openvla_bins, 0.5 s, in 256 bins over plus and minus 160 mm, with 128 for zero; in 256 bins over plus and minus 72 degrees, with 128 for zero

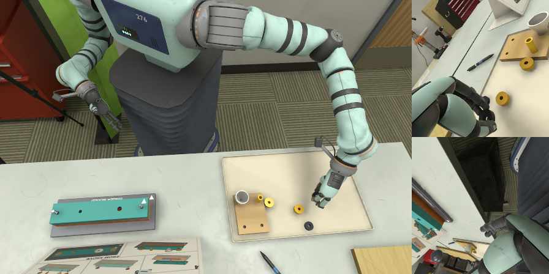R -308 -51 778, 57 57 -59, 39 45 81, 81, tips 13 -10 103, 18 89 104, 3 90 105. L 330 175 740, -3 50 86, 38 -79 47, 18, tips 13 -22 105, 18 -51 106, 4 -53 106. Base. Camera 792, 3 -50 -87

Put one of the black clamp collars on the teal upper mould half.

128 128 128 128 128 128 255 128 128 128 128 128 128 128 128 128 41 120 104 127 148 161 7 129 126 127 128 129 127 128 128 127 128 128 128
